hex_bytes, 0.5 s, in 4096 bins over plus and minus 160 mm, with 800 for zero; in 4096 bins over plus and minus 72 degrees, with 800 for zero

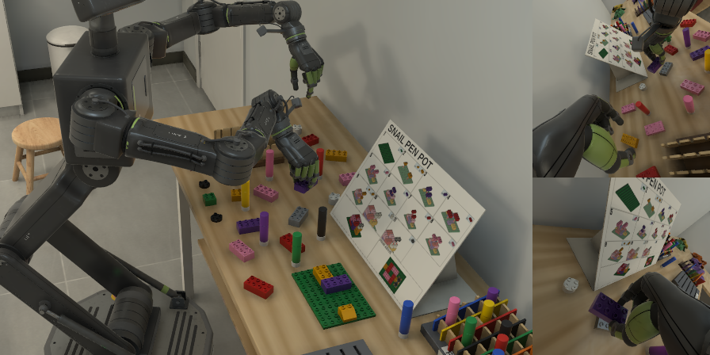R 113 1040 1597, 3 100 -2, 78 -3 -62, 15, tips 15 26 124, 15 67 126, 7 43 64, -9 41 57, -21 40 53. L 118 920 1890, -1 100 0, -59 -1 81, 26, tips 15 -18 124, 15 -75 125, 6 -44 74, -10 -40 66, -21 -39 59. Base. Camera 1143, 1 54 84, 100 -2 0

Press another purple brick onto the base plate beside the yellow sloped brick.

374CB258F7D07F2949FE68008008008008008008008177EE7F981F7F37F78167EB7FE804801800800800B80800800800800800800800800800800800800800800800800800800
